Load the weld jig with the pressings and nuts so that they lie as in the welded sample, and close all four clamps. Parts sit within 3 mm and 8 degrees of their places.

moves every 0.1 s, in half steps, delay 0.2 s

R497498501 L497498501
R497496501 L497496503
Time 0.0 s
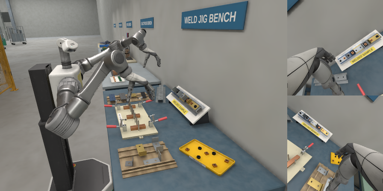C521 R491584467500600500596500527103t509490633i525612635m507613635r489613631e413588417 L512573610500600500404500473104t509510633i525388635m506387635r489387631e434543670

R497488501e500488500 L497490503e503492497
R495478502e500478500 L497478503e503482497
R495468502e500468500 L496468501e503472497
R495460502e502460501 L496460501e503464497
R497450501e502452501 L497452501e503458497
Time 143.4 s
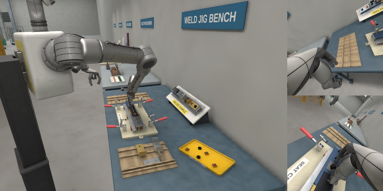C521 R469640581502600499472501596012t516530622i518571623m507546576r489544567e499536491 L389614636500600500428500430050t513482634i526417636m507416636r489456571e288541591

R558452428500524500500
R567472414500528500500
R571488411499528502500
R573498411499530502500e542508409
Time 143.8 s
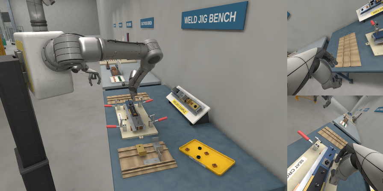C521 R476629573502600499482501598013t516530622i518572624m507547580r489544571e508529480 L389614636500600500428500430050t513482634i526417636m507416636r489456571e288541591

R573504411500530500500e535510410
R573508411500530500500
R573508411500530500500
R573510411499530502500
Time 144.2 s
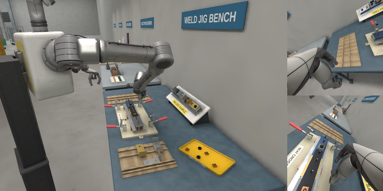C521 R491628555502600499504501600013t516530622i518572624m507547580r489544571e518531460 L389614635500600500428500430050t513482634i526417636m507416636r489456571e288541591

R573510410500530500500e512508415
R571510411500530500500e508502420
R573508411500530500500
R573508411500530500500
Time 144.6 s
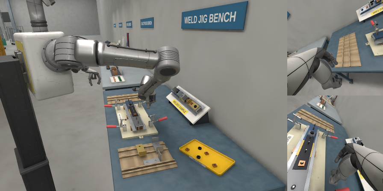C521 R506630537501600499526500597013t516530622i518572624m507547580r489544571e522534439 L389614635500600500428500430050t513482634i526417636m507416636r489456571e288541591

R573508411500530500500
R573508411500530500500e495498432
R573508411500530500500e493492436
R572508413500530500500
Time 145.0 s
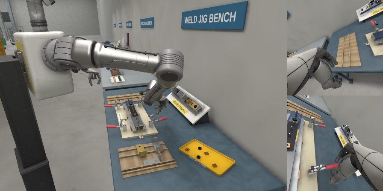C521 R522632518500600499547500588013t516530622i518572624m507547580r489544571e522535421 L389614635500600500428500430050t513482634i526417636m507416636r489456571e288541591

R572508413500530500500
R573508411500530500500
R573508411501530498500e487494448
R571508411501530498500e488492457
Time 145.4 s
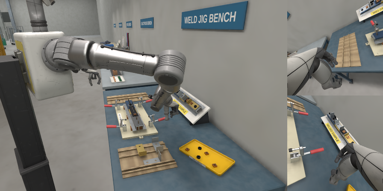C521 R537634500500600499565501576013t516530622i518572624m507547580r489544571e520534407 L389614635500600500428500430050t513482634i526417636m507416636r489456571e288541591

R572508413500530500500
R572508413500530500500
R572510413501530498500
R570514413501530498500e491502478
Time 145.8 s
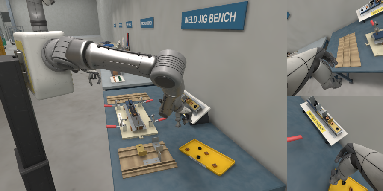C521 R552636482500600500580500560013t516530622i518572624m507547580r489544571e517532397 L389613635500600500428500430050t513482634i526417636m507416636r489456571e288541591

R569520415500530500500
R568526418498528499500
R558536428499524497500
R546544444501520498500
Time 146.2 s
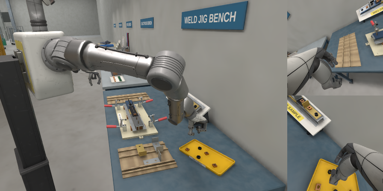C521 R568639464499600500591500541013t516530622i518572624m507547580r489544571e515532391 L389613635500600500428500430050t513482634i526417636m507416636r489456571e288541591

R528544463501514498500
R513536481
R502522494
R498508499
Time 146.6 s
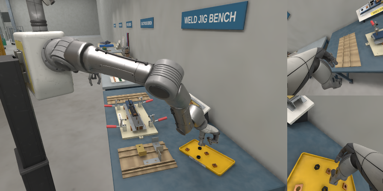C521 R578647451500600500596500527013t516530622i518572624m507547580r489544571e513539390 L389613635500600500428500430050t513482634i526417636m507416636r489456571e288541591

hold
hold
hold
hold
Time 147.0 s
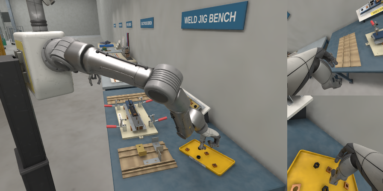C521 R578651451500600500596500527013t516530622i518572624m507547580r489544571e513542391 L389614635500600500428500430050t513482634i526417636m507416636r489456571e288541591

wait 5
R498498499
hold
hold
R496516501500502500500
R493534502500504500500e500526517
R494540500
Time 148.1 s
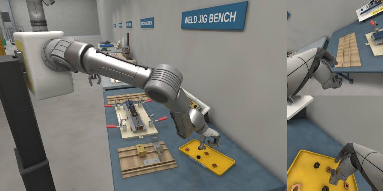C521 R578651451500600500596500527013t516530622i518572624m507547580r489544571e513542391 L389613635500600500428500430050t513482634i526417636m507416636r489456571e288541591

R498532499
R498524499
R497516497
hold
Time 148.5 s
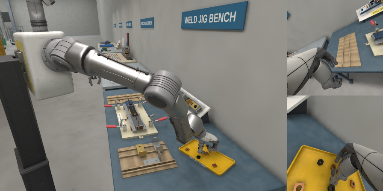C521 R578659451500600500597500525013t516530622i518572624m507547580r489544571e513548393 L389614635500600500428500430050t513482634i526417636m507416636r489456571e288541591

R499502497
Ri499500500
hold
Rt500502500i499499501
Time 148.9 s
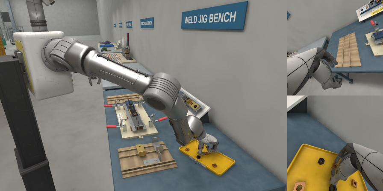C521 R578660451500600500597500525013t516530622i518571623m507547580r489544571e512550394 L389614635500600500428500430050t513482634i526417636m507416636r489456571e288541591

Rt501505500i501496501
hold
R497502497t501505500i501495500
Rt501505500i500495500
Rt500502500i499498500
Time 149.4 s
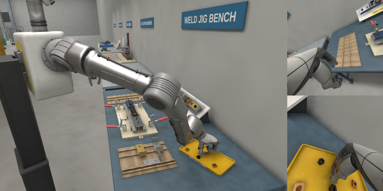C521 R578660451501600500597499525007t517534622i519568624m507547580r489544571e512550394 L389614635500600500428500430050t513482634i526417636m507416636r489456571e288541591

Rt500503499i500498499
Rt500506498i501495498m500500497r500500497
Rt501508497i502492497
R497494497t500508497m500500496r500500497
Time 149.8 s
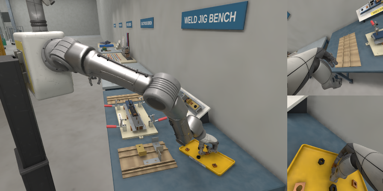C521 R578660451501600500597499525005t517536622i518567623m507547580r489544571e512550394 L389614635500600500428500430050t513482634i526417636m507416636r489456571e288541591

R497482497t500508497i501492497m500500497r500500497
R499468497t501508498m500500497r500500497
R498462499t501508498i501492497m500500497r500500497
R500472500t500508498m500500497r500501497
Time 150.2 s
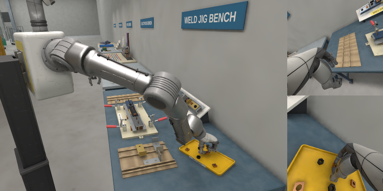C521 R578658451500600500597500525004t517537622i519566623m507547575r489544567e512549393 L389614635500600500428500430050t513482634i526417636m507416636r489456571e288541591

Rt500508497m500500497r500501497
R498498499t500508497m500500497r500501497
Rt500508497m500500497
R496494499t500508498m500501497r500501498
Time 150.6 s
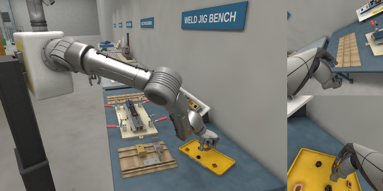C521 R578654451500600500597500525003t517537622i519566623m507547571r489545563e513545392 L389613635500600500428500430050t513482634i526417636m507416636r489456571e288541591

R489478507t500508498
R480462520t500508498r500502499
R459456543t500508497e513466511
R438460565t500508497
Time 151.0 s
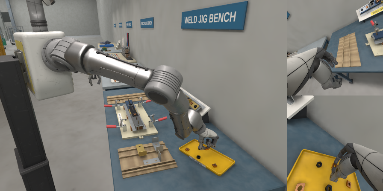C521 R576651452500600500597500525004t517537622i519566623m507548568r489546561e513543391 L389613635500600500428500430050t513482634i526417636m507416636r489456571e288541591

R430466577t500508497
R426472582499500502500t500508497
R424478581t500508497e514504539
R423480583t500508497e515508548
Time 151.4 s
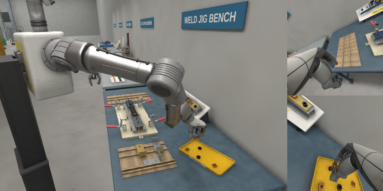C521 R564643466501600500597499525004t517537622i519566623m507548568r489547560e515538393 L389614635500600500428500430050t513482634i526417636m507416636r489456571e288541591

R424482581t500508497e514510550
R423480583t500508497e513516558
R426480582t500508498e512518562
R426480582t500508498e510520565
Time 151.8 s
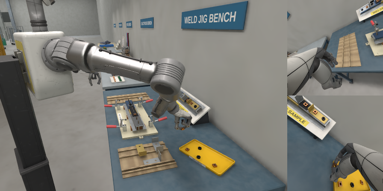C521 R548639484500600500597500525004t517537622i519566623m507548568r489547560e517540401 L389614635500600500428500430050t513482634i526417636m507416636r489456571e288541591

R424480581t500508498e508522571
R424480581t500508497e504524576
R424480581t500508497e502522582
R424480581t500508497e498522587
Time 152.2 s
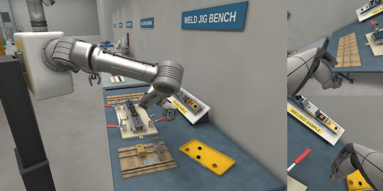C521 R533635501500600500597500525004t517537622i519566623m507548568r489547560e520544414 L389614635500600500428500430050t513482634i526417636m507416636r489456571e288541591

R424480581t500508497e494524587
R426478580t500508497e490520592
R424480579t500508497e485518594
R424480581t500508497e480518597
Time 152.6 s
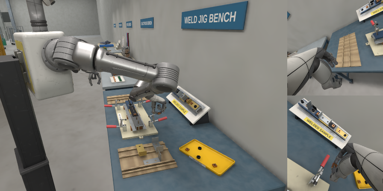C521 R517631519500600500597500525004t517537622i519566623m507548568r489547560e519548431 L389614636500600500428500430050t513482634i526417636m507416636r489456571e288541591

R424482579t500508497e473518597
R426480580t500508497e469516597
R426482580t500508498e463514597
R424488581t500508498e456514597
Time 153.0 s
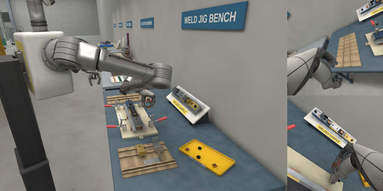C521 R501627537500600500597500525004t517537622i519566623m507548568r489547560e515552451 L389614636500600500428500430050t513482634i526417636m507416636r489456571e288541591

R424492581t500508498e448514596
R424498581t500508497e443514592
R425508577503502499500t500508497e436518589
R429522572t500508497e431524579
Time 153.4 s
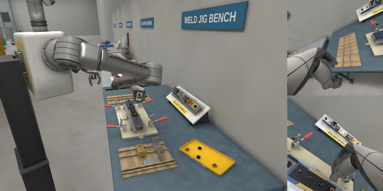C521 R486625555500600499597500525004t517537622i519566623m507548568r489547560e507555471 L389614636500600500428500430050t513482634i526417636m507416636r489456571e288541591

R445536557t500508497e435528562
R464546536t500508497e448530538
R483542517t500508497e467524520
R495532502t500508497
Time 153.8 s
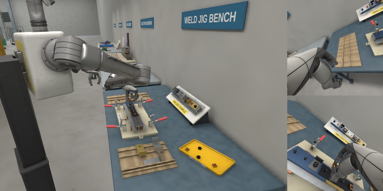C521 R472632569500600499597500524004t517537622i519566623m507548568r489547560e493560487 L389614636500600500428500430050t513482634i526417636m507416636r489456571e288541591

R499518496t500508497
Rt500508497
Rt500508498
Rt500508498
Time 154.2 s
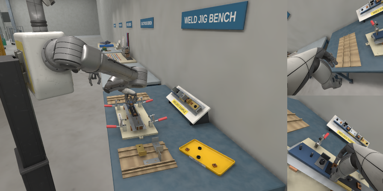C521 R471638571500600500597500524004t517537622i519566623m507548568r489547560e489563489 L389614635500600500428500430050t513482634i526417636m507416636r489456571e288541591

Rt500508497
Rt500508497
Rt500508497
Rt500508497
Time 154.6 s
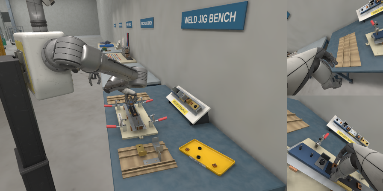C521 R471638571500600500597500524004t517537622i519566623m507548568r489547560e489564489 L389614636500600500428500430050t513482634i526417636m507416636r489456571e288541591

Rt500508497
Rt500508497
Rt500508497
Rt500508498
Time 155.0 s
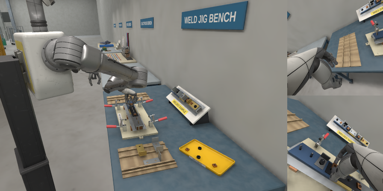C521 R471638571500600500597500524004t517537622i519566623m507548568r489547560e489564489 L389614636500600500428500430050t513482634i526417636m507416636r489456571e288541591

Rt500508498
Rt500508497
R501498496t500508497
Rt500508497
Rt500508497
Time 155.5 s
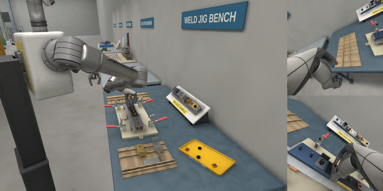C521 R471638571500600500597500524004t517537622i519566623m507548568r489547560e489564489 L389614636500600500428500430050t513482634i526417636m507416636r489456571e288541591

Rt500508497
Rt500508497
Rt500508497
R499500496t500508498
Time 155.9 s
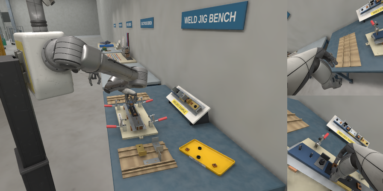C521 R471638570500600500597500524004t517537622i519566623m507548568r489547560e489564489 L389614636500600500428500430050t513482634i526417636m507416636r489456571e288541591

R499504496t500508498
R499508496500502500500t500508497
R498510495t500508497
R499510496t500508497
R499510497501500498500t500508497
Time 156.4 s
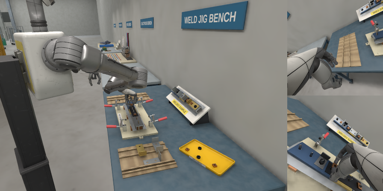C521 R471639570500600500597500524004t517537622i519566623m507548568r489547560e489564489 L389614635500600500428500430050t513482634i526417636m507416636r489456571e288541591

R499510497t500508497
R499510496t500508497
R499510496t500508498
R499506497t500508498
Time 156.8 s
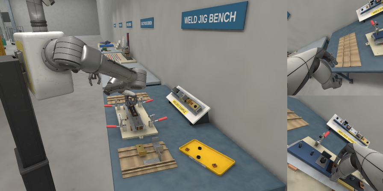C521 R471641570501600500597499523004t517537622i519566623m507548568r489547560e487566489 L389614636500600500428500430050t513482634i526417636m507416636r489456571e288541591

R501500498500500500500t500508497
Rt500508497
Rt500508497
Rt500507498i501493498
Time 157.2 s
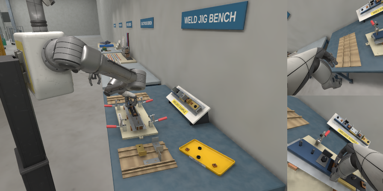C521 R471643570501600500597499523004t517537622i519566623m507548568r489547560e487567489 L389614636500600500428500430050t513482634i526417636m507416636r489456571e288541591

Rt500503499i500497499
Rt500499500i500500499
Ri500501500
Rt500499500i500501500
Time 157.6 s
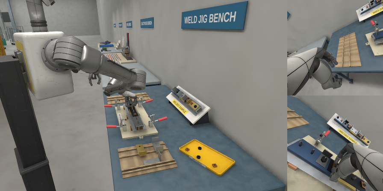C521 R471643570501600500597499523004t517536622i519566624m507548568r489547560e487567489 L389614636500600500428500430050t513482634i526417636m507416636r489456571e288541591

Ri500501500
Rt500498500i500502500
Rt500496500i500504500
Ri500503500
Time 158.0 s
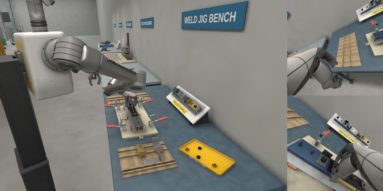C521 R471643570501600500597499523007t517534622i519567624m507548568r489547560e487567489 L389614636500600500428500430050t513482634i526417636m507416636r489456571e288541591

Rm500499505r500498505
Ri499500500m500498508r500497507
R499482497i499500500m500498508r500497507
R499462497m500500506r500499506e509478505
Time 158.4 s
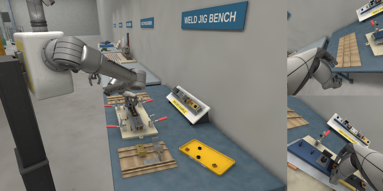C521 R471643570501600500597499523012t516531622i519571624m507548569r489546561e487567489 L389614636500600500428500430050t513482634i526417636m507416636r489456571e288541591

R499440497m500501504e517466506
R499426496r500500503e519462507
R501426496m500500502
R499438497
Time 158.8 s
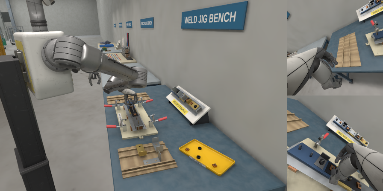C521 R471636570501600500597499523012t516531622i518571624m507547578r489544570e489563489 L389614636500600500428500430050t513482634i526417636m507416636r489456571e288541591

R501462498
R499484497
hold
hold
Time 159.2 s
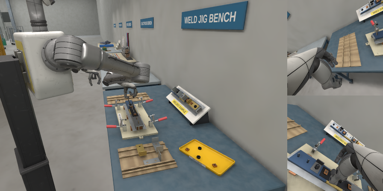C521 R471624570501600500597499523012t516531622i518571624m507547580r489544571e493557489 L389614635500600500428500430050t513482634i526417636m507416636r489456571e288541591

hold
Rt499498502i500504503m499500502
Rt497489509i499515510m499500517
Rt495474512i504529512m498517540
Rt494466508i504533507m498550550
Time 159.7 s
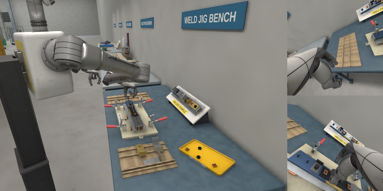C521 R471623570501600500597499523013t516530623i518572624m507547580r489544571e492557490 L389614636500600500428500430050t513482634i526417636m507416636r489456571e288541591

Rt495471502i507524501m501563536
Ri505511499m502542514
Ri504504500m502523501
hold
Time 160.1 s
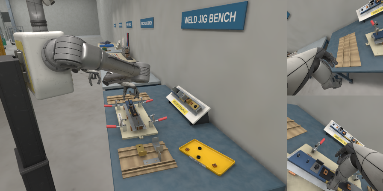C521 R471624570501600500597499523086t510497634i522608636m505590634r489544571e492557490 L389614636500600500428500430050t513482634i526417636m507416636r489456571e288541591

R499498496t500502500i501498500m500502499
R505498485500496500500t500504501i500499500m500497500
R512500468500488500500t500514503i500496501m500492500r500500498
R522504444500476500500t500501500i500503499m500499500r500499500e548488449
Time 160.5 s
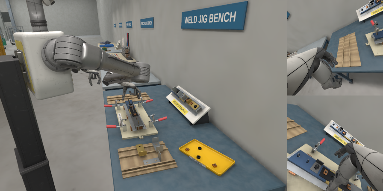C521 R471623570501600500597499523103t509491633i526610636m507612635r489544571e492557490 L389614636500600500428500430050t513482634i526417636m507416636r489456571e288541591

R531506422500468500500t500503500i500504499m500498500r500500501e565482426
R539506405499462502500t499494498m500503500r500500501e573478405
R539508397499458502500i500502499e571474392
R540508395499456502500i500500499e564470383
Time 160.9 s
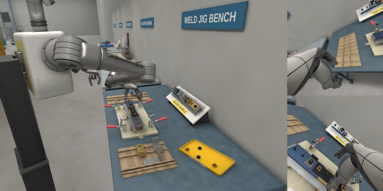C521 R475624560502600500593498538093t510497635i525606637m507607635r489543571e502555479 L389614636500600500428500430050t513482634i526417636m507416636r489456571e288541591

R539508397499456502500e554468379
R539508397499456502500e548462375
R540508395499456502500e538458371
R543508394499456502500e526458369
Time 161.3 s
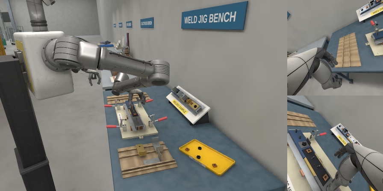C521 R483626539501600500576499565098t509494633i525608635m507609635r489543571e515549455 L389613635500600500428500430050t513482634i526417636m507416636r489456571e288541591

R543508394499456502500e516456369
R543508394499456502500e508448373
R542508396499456502500e499446380
R542508396499456502500e490448388
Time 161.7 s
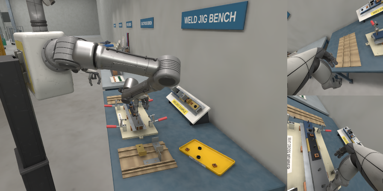C521 R492628518501600500552499585098t509494633i525608635m507609635r489543571e521540427 L389614635500600500428500430050t513482634i526417636m507416636r489456571e288541591

R542510396499456502500e483454396
R545510395499456502500e477458404
R544510397499456502500e475462416
R543512399500458500500e475466429
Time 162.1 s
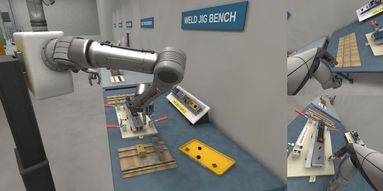C521 R500630497501600500522500597098t509494633i525608635m507609635r489543571e519530403 L389614635500600500428500430050t513482634i526417636m507416636r489456571e288541591

R541518400500458500500
R537524411499462502500
R530528428499470502500
R520530452499482502500
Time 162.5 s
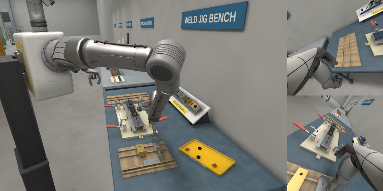C521 R508632476501600500491500600098t509494633i525608635m507609635r489543571e514524387 L389614635500600500428500430050t513482634i526417636m507416636r489456571e288541591

R511528476499490502500
R503520491
hold
hold
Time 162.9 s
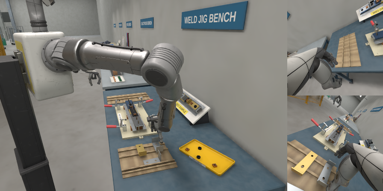C521 R513638465500600500475499597098t509494633i525608635m507609635r489543571e511526382 L389613635500600500428500430050t513482634i526417636m507416636r489456571e288541591

hold
hold
hold
hold
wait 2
